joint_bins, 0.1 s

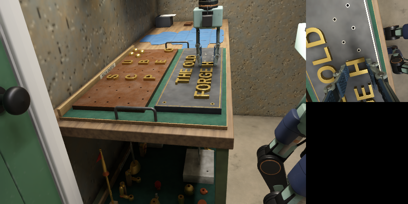R joints 48 28 32 129 -31 30 -81, 376 -123 905, 1 0 -100, -100 0 -1, 41. Torso joints 396. Base. Camera 327 777 1202, 26 -85 -46, -96 -24 -9

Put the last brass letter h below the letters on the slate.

128 128 128 128 128 128 128 96 128 128 128 128
